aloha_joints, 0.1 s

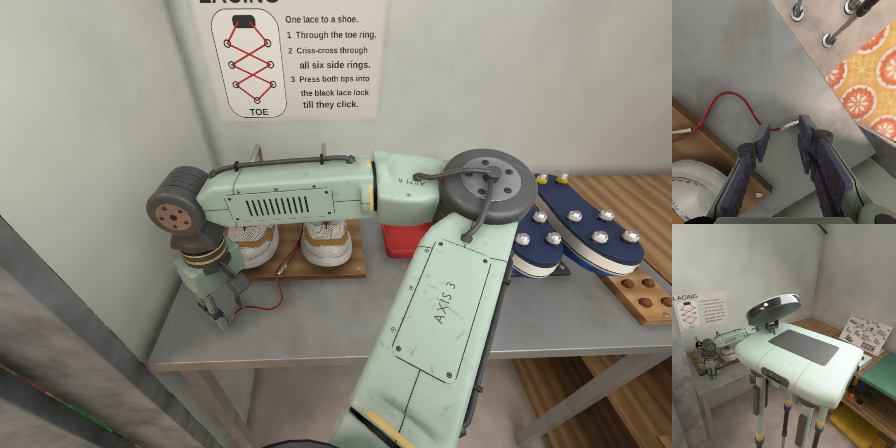R joints 55 107 -84 127 108 -85 37, 591 72 37, 0 0 -100, -57 82 0, 36. Torso joints 598. Base. Head -17 41. Camera 236 -25 516, 72 -22 -66, -29 -96 0
[0.961, 1.870, -1.461, 2.222, 1.878, -1.475, 0.653, 0.30, 0.598, 0.000, 0.000, 0.000, -0.299, 0.721]

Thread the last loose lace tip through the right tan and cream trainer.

[0.965, 1.891, -1.476, 2.210, 1.887, -1.455, 1.007, 0.30, 0.599, 0.000, 0.000, 0.000, -0.298, 0.721]
